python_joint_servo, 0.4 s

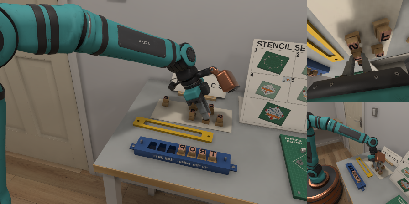R joints -23 10 104 -33 55 78, 763 196 37, 40 -31 -86, 61 79 0, 21. Camera 369 -419 542, 26 80 -54, 96 -29 2
arm.servo_j([-0.408, 0.174, 1.820, -0.573, 0.956, 1.362])
arm.gripper.move(0.021)

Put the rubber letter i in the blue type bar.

arm.servo_j([-0.407, 0.143, 1.772, -0.545, 1.023, 1.310])
arm.gripper.move(0.001)
